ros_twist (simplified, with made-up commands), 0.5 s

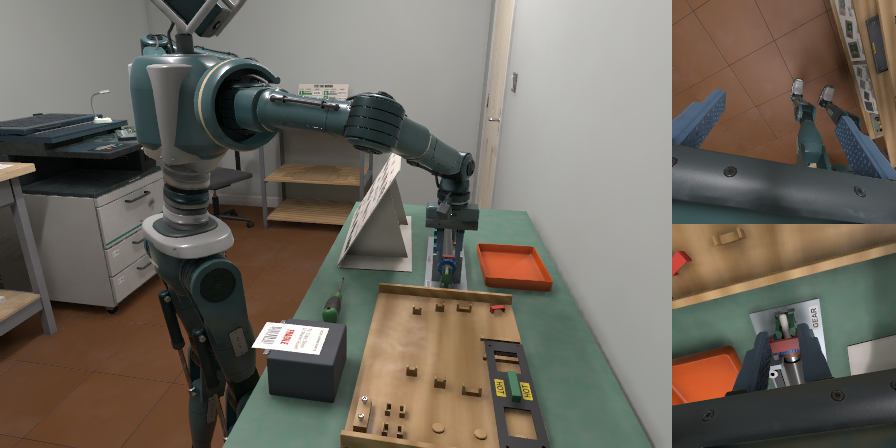R 395 -494 91, 0 -1 -100, -63 78 0, 27. L 367 328 270, 0 0 -100, 0 -100 0, 110. Base. Camera -402 -1090 532, 58 73 -35, 78 -62 -1

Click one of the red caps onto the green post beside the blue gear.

right_twist: {linear: {x: 0.004, y: 0.003, z: -0.022}, angular: {x: 0.00, y: 0.00, z: -0.01}}
right_gripper: {position: 0.000}
left_twist: {linear: {x: 0.000, y: 0.000, z: 0.000}, angular: {x: 0.00, y: 0.00, z: 0.00}}
left_gripper: {position: 0.110}
cmd_vel: {linear: {x: 0.000, y: 0.000}, angular: {z: 0.000}}
